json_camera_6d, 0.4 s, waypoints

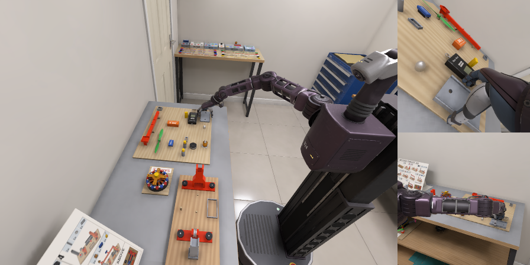R 45 -113 1232, -4 75 66, -100 -8 3, 73, tips 12 -4 104, 20 82 105, 5 82 105, -8 34 56, -18 33 50. Base. Camera 1614, 4 -75 -66
{"arm": {"position": [0.045, -0.113, 1.232], "rotation": [-0.078, 0.657, -0.750, -0.996, -0.084, 0.030], "gripper": 0.073, "thumb": [0.012, -0.004, 0.104], "index": [0.020, 0.082, 0.105], "middle": [0.005, 0.082, 0.105], "ring": [-0.008, 0.034, 0.056], "little": [-0.018, 0.033, 0.050]}, "base": [0.000, 0.000, 0.000]}

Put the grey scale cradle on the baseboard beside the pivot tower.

{"arm": {"position": [0.046, -0.110, 1.235], "rotation": [-0.079, 0.658, -0.749, -0.996, -0.085, 0.030], "gripper": 0.067, "thumb": [0.012, 0.001, 0.104], "index": [0.020, 0.076, 0.105], "middle": [0.005, 0.077, 0.105], "ring": [-0.008, 0.034, 0.056], "little": [-0.018, 0.033, 0.049]}, "base": [0.000, 0.000, 0.000]}
